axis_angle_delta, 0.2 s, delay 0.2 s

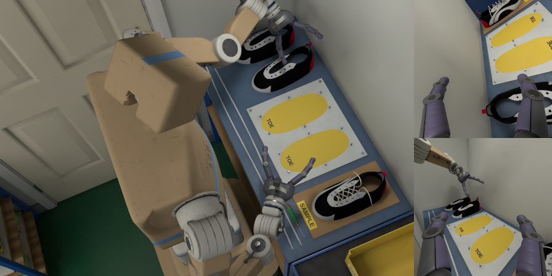R 334 -59 210, 64 77 -6, 77 -64 0, 126, tips 0 -74 146, 0 74 147. L 544 283 199, 34 -73 -59, -83 6 -55, 126, tips 0 75 146, 0 -74 147. Base. Camera 51 -580 1660, 5 43 -90, 92 -37 -12

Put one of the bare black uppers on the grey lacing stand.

right position: 0.0 0.0 0.0; thumb: 0.0 0.0 0.0; index: 0.0 0.0 0.0
left position: -0.3 2.7 -1.3; rotation: 0.74 -0.17 -0.65 48.5
base: 0.0 0.0 0.0
